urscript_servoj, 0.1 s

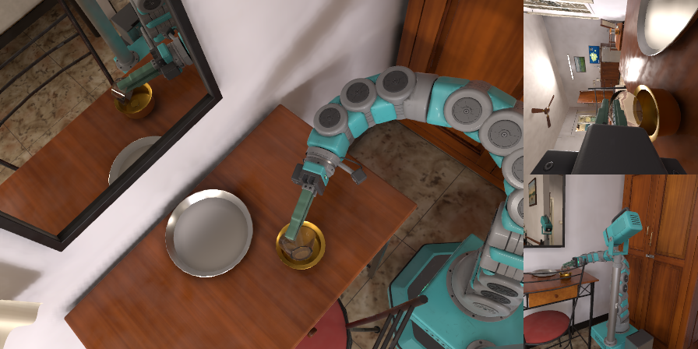R joints -17 4 21 23 42 30 -9, 411 288 866, -34 94 -11, -2 -12 -99, 8. Torso joints 183. Camera 202 403 1687, 38 -18 -91, -71 -69 -16
servoj([-0.3050, 0.0636, 0.3636, 0.4004, 0.7310, 0.5223, -0.1524])
rq_move(231)
set_torso([0.183])

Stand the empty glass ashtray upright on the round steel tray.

servoj([-0.3374, 0.0632, 0.3336, 0.3735, 0.7287, 0.5362, -0.1628])
rq_move(255)
